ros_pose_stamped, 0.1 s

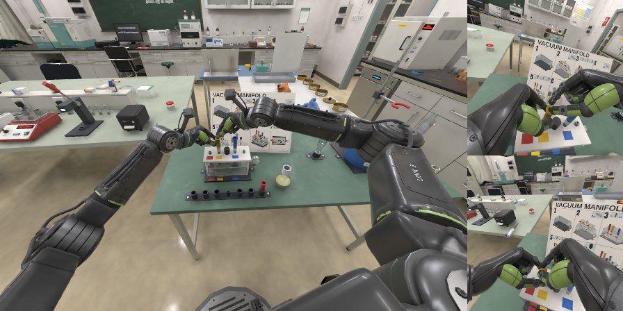R 593 -136 207, 17 62 -77, 96 -27 0, 0, tips 15 37 124, 16 57 125, 6 44 71, -10 40 63, -21 39 57. L 597 -126 171, -9 -77 -63, -99 10 2, 6, tips 14 -31 125, 16 -59 127, 6 -45 65, -10 -42 57, -22 -42 52. Base. Head -19 42. Camera 103 -29 548, 70 -24 -67, -32 -95 0
right_pose: {position: {x: 0.5934, y: -0.1356, z: 0.2067}, orientation: {x: -0.750, y: -0.565, z: -0.273, w: 0.207}}
right_gripper: {position: 0.0000}
right_thumb: {thumb_x: 0.0152, thumb_y: 0.0373, thumb_z: 0.1238}
right_index: {index_x: 0.0161, index_y: 0.0569, index_z: 0.1248}
right_middle: {middle_x: 0.0064, middle_y: 0.0439, middle_z: 0.0706}
right_ring: {ring_x: -0.0099, ring_y: 0.0405, ring_z: 0.0630}
right_little: {little_x: -0.0208, little_y: 0.0391, little_z: 0.0570}
left_pose: {position: {x: 0.5965, y: -0.1262, z: 0.1715}, orientation: {x: 0.608, y: -0.668, z: 0.282, w: 0.324}}
left_gripper: {position: 0.0064}
left_thumb: {thumb_x: 0.0138, thumb_y: -0.0306, thumb_z: 0.1248}
left_index: {index_x: 0.0156, index_y: -0.0593, index_z: 0.1265}
left_middle: {middle_x: 0.0064, middle_y: -0.0448, middle_z: 0.0647}
left_ring: {ring_x: -0.0105, ring_y: -0.0419, ring_z: 0.0573}
left_little: {little_x: -0.0216, little_y: -0.0417, little_z: 0.0519}
base: {forward: 0.0000, left: 0.0000, turn_left: 0.000}
head: {pan: -0.329, tilt: 0.733}

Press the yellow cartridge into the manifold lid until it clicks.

right_pose: {position: {x: 0.5927, y: -0.1360, z: 0.2115}, orientation: {x: -0.750, y: -0.565, z: -0.272, w: 0.208}}
right_gripper: {position: 0.0042}
right_thumb: {thumb_x: 0.0148, thumb_y: 0.0328, thumb_z: 0.1241}
right_index: {index_x: 0.0155, index_y: 0.0602, index_z: 0.1252}
right_middle: {middle_x: 0.0063, middle_y: 0.0439, middle_z: 0.0716}
right_ring: {ring_x: -0.0097, ring_y: 0.0403, ring_z: 0.0653}
right_little: {little_x: -0.0207, little_y: 0.0391, little_z: 0.0593}
left_pose: {position: {x: 0.5961, y: -0.1261, z: 0.1712}, orientation: {x: 0.608, y: -0.668, z: 0.282, w: 0.324}}
left_gripper: {position: 0.0208}
left_thumb: {thumb_x: 0.0149, thumb_y: -0.0201, thumb_z: 0.1248}
left_index: {index_x: 0.0146, index_y: -0.0719, index_z: 0.1256}
left_middle: {middle_x: 0.0064, middle_y: -0.0438, middle_z: 0.0677}
left_ring: {ring_x: -0.0105, ring_y: -0.0419, ring_z: 0.0593}
left_little: {little_x: -0.0216, little_y: -0.0402, little_z: 0.0544}
base: {forward: -0.0001, left: -0.0001, turn_left: 0.000}
